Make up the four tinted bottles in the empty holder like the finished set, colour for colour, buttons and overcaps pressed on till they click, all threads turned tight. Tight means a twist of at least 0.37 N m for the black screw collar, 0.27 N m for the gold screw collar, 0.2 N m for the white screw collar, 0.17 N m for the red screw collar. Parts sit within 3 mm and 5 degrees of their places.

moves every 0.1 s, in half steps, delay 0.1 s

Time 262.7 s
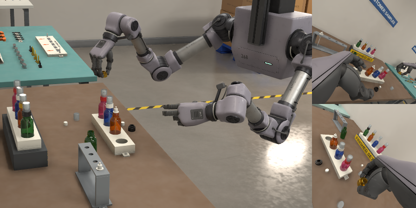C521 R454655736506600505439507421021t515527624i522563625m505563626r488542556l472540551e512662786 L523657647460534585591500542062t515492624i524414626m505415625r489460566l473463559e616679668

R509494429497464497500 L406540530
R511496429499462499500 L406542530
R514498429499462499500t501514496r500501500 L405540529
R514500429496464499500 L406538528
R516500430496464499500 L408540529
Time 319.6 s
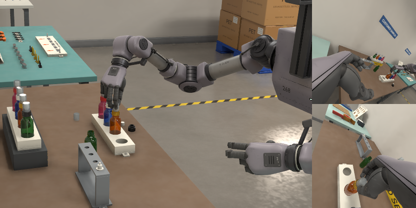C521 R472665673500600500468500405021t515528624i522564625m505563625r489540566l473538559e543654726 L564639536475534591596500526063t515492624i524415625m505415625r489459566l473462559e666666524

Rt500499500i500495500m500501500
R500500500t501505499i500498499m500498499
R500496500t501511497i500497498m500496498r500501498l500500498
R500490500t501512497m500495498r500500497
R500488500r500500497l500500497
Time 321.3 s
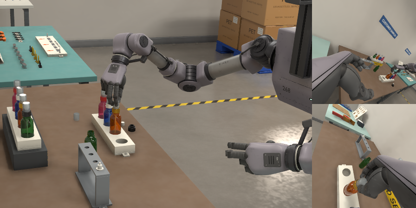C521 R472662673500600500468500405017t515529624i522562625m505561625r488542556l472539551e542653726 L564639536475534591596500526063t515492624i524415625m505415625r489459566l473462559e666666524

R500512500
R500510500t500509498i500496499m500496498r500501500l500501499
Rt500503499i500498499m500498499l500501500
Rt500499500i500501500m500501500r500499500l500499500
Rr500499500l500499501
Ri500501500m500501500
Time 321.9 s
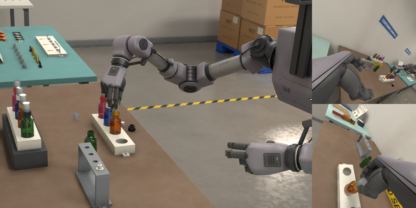C521 R472665673500600500468500405020t515527624i522563625m505563625r488542556l472539551e543654726 L564639536475534591596500526063t515492624i524415625m505415625r489459566l473462559e666666524

Rt500499500i500501500m500501500
Rt500497500i500503500m500503500
Rt500493500i501507500m500509500r500499503l500499502
Rt500495500m500507500r500499505l500499504
Rt500498500r500499505l500499505
Rr500499506l500499505
Rr500500505
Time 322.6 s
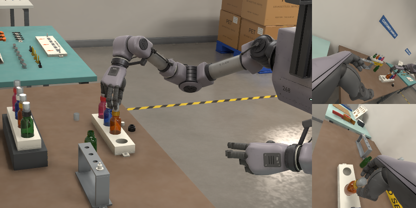C521 R472665673500600500468500405033t515522624i523570625m505571625r489540561l473538556e543654726 L564639536475534591596500526063t515492624i524415625m505415625r489459566l473462559e666666524

Rr500500504l500500502
hold
hold
R499490499
R497478497t500499500i500502500m500502500
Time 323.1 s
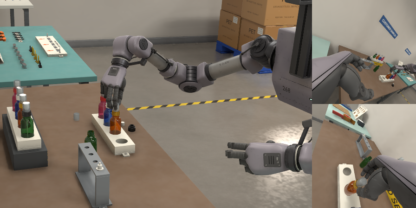C521 R472665673500600500468500405033t515522624i523571625m505571625r489540566l473538559e543654726 L564639536475534591596500526063t515492624i524415625m505415625r489459566l473462559e666666524

R492462485t500495500i501506500m500505500
R486452468t500492500i501509500m500508500
R477460443t500490500i501510500m500510500
R466478422
R463502408
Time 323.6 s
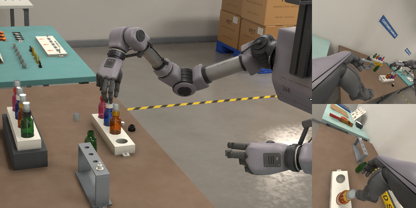C521 R468655665500600499468499405052t515513624i524581625m505581625r489540566l473538559e536653713 L564639536475534591596500526063t515492624i524415625m505415625r489459566l473462559e666666524

R461522404501500499500
R462538405
R464546412
R467548421
R472546433
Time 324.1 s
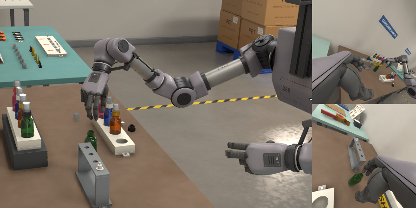C521 R458663640501600500468500405056t515511624i524583625m505583625r489540566l473538559e531653681 L564639536475534591596500526063t515492624i524415625m505415625r489459566l473462559e666666524

R480534454
R488524472
R492512488
hold
hold
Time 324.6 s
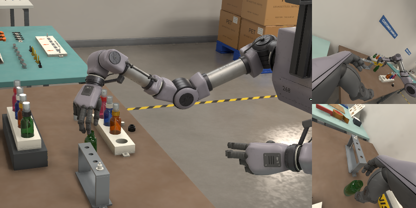C521 R454669630501600500468500405056t515511624i524583625m505583625r489540566l473538559e531650670 L564639536475534591596500526063t515492624i524415625m505415625r489459566l473462559e666666524

R499502501
hold
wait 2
R500508500
R501518501
R501530501
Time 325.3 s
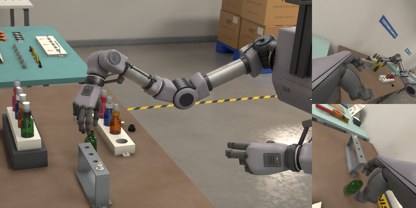C521 R454670630500600500468500405056t515511624i524583625m505583625r489540566l473538559e531651670 L564639536475534591596500526063t515492624i524415625m505415625r489459566l473462559e666666524

R501538501
R500540500
R500538500t500503500i500498500m500498500
R501528501501500501500t500506500i499495500m500495500
R500516500m500495500
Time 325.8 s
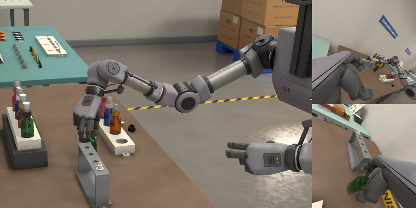C521 R454680631501600500468500405056t515512624i524582625m505583625r489540566l473538559e533654671 L564639536475534591596500526063t515492624i524415625m505415625r489459566l473462559e666666524

Rt500505500i500495500m500495500
Rt500504500i500495500m500495500
Rm500495500
Rt500503500i500495500m500495500
Rt500504500i500496500m500495500
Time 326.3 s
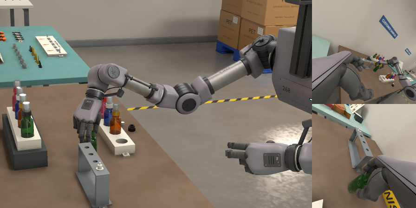C521 R454682631500600501468501405040t515519624i523574625m505574625r489540566l473538559e534655671 L564639536475534591596500526063t515492624i524415625m505415625r489459566l473462559e666666524

Ri500496500m500495500
Rt500502500i500499500m500499500
Rt501507499i500498500m500497499r500500499l500500499
R501492501t501513497i500495499m500495498r500500497l500500497
R501480501t501515497i500494499m500493498
R500458500t501515497i499492498m500492497r500500497l500500498
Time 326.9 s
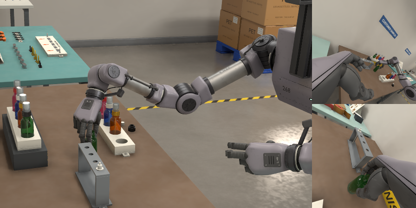C521 R454681631500600501468501405035t515521624i523572625m505571626r489540564l473538558e534655671 L564639536475534591596500526063t515492624i524415625m505415625r489459566l473462559e666666524

R499442499m500491497r500500497l500500498
R497450500l500500498
R500470500m500492498r500500497l500500498
R501486501
R500496500r500501497l500501498
